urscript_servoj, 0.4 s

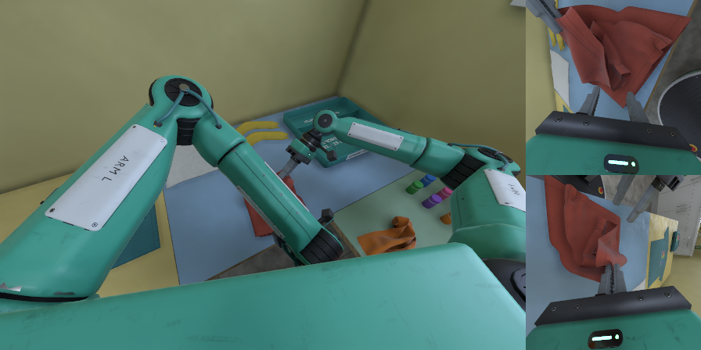R joints 66 51 -75 107 119 -73 18, 482 -132 115, -35 64 -68, -33 60 73, 3. L joints 97 -20 -115 119 -112 103 72, 338 -82 73, 63 24 -74, -69 -26 -67, 50. Torso joints 562. Base. Head -8 52. Camera 129 -13 586, 61 -8 -79, -14 -99 0
servoj([1.1552, 0.8929, -1.3043, 1.8633, 2.0726, -1.2665, 0.3139]) # right
rq_move(247) # right
servoj([1.6934, -0.3410, -2.0094, 2.0841, -1.9520, 1.8023, 1.2508]) # left
rq_move(139) # left
set_torso([0.562])
set_base([0.000, 0.000, 0.0000])
set_head([-0.1381, 0.9068])

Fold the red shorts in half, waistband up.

rq_move(241) # right
servoj([1.6809, -0.3960, -2.0438, 2.0258, -1.9703, 1.8186, 1.2605]) # left
set_base([0.000, 0.000, -0.0001])
